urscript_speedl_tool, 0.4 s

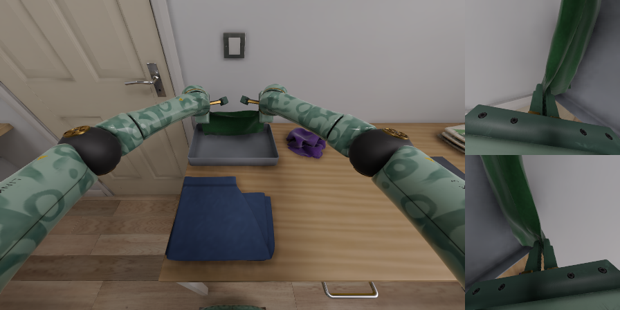R 125 369 620, 0 64 77, -1 -77 64, 7. L -113 372 620, 0 64 77, -1 77 -64, 3. Base. Head 0 46. Camera 517, 0 72 70, 100 0 0

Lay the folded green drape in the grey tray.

speedl(in_tool([0.000, -0.082, -0.030, 0.28, 0.00, 0.00]), a=5) # right
rq_move(242) # right
speedl(in_tool([0.000, 0.083, -0.031, -0.30, 0.00, 0.00]), a=5) # left
rq_move(255) # left
set_base([0.000, 0.000, 0.000])
set_head([0.00, 0.00])
